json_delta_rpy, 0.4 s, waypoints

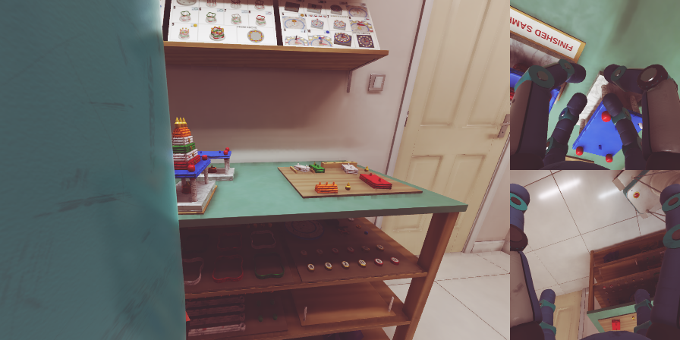R 274 -390 1247, 0 0 -100, 0 100 0, 126, tips 0 -73 123, 72 0 123, 0 72 123, -72 0 123. L 119 777 998, 0 -1 -100, -68 73 -1, 26, tips 0 20 123, 20 0 123, 0 -20 123, -20 0 123. Base. Head 60 16. Camera 124 80 1035, 49 83 -27, 86 -51 0

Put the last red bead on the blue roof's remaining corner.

{"right": {"position": {"x": -1.9, "y": 0.0, "z": 0.4}, "rotation": {"roll": 0.0, "pitch": -0.1, "yaw": 0.0}, "ring": {"ring_x": 0.1, "ring_y": 0.0, "ring_z": 0.0}}, "left": {"position": {"x": -1.6, "y": 0.1, "z": 0.2}, "thumb": {"thumb_x": 0.0, "thumb_y": -0.1, "thumb_z": 0.1}, "index": {"index_x": 0.3, "index_y": 0.0, "index_z": 0.1}, "middle": {"middle_x": 0.0, "middle_y": -0.1, "middle_z": 0.1}, "ring": {"ring_x": -0.1, "ring_y": 0.0, "ring_z": 0.1}}, "base": {"forward": -90.1, "left": -0.2, "turn_left": 1.5}, "head": {"pan": -0.1, "tilt": 0.0}}
